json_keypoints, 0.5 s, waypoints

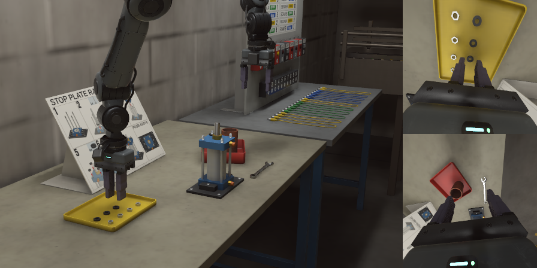R 303 -311 255, 0 0 -100, -100 0 0, 76. L 465 278 46, 0 0 -100, 100 0 0, 25. Base. Camera -311 1336 564, 43 -86 -26, -89 -45 1
{"right": {"points": [303.3, -311.1, 374.5, 351.2, -311.0, 254.6, 255.6, -311.2, 254.5]}, "left": {"points": [464.7, 277.4, 165.9, 487.4, 277.5, 45.9, 442.2, 277.6, 45.9]}, "base": [0.0, 0.0, 0.000]}

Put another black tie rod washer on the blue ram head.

{"right": {"points": [303.3, -311.2, 374.5, 351.3, -311.0, 254.6, 255.7, -311.3, 254.5]}, "left": {"points": [465.7, 276.2, 136.9, 488.3, 276.2, 16.9, 443.0, 276.4, 16.9]}, "base": [0.1, -0.1, 0.000]}
